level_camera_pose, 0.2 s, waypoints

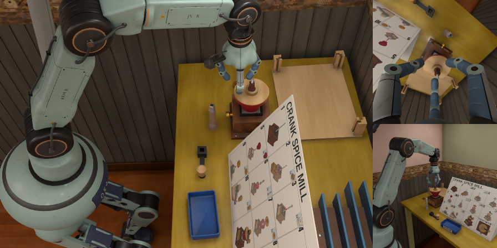R 69 886 778, -1 100 0, 1 0 100, 51, tips 0 -33 146, 29 17 146, -29 17 146. Base. Camera 1925, -7 81 58, 100 8 0
R517722444499600500501500600051t500500500i500500500m500500500 B500500500

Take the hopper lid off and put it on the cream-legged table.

R524722450499600500501500600051i500501500
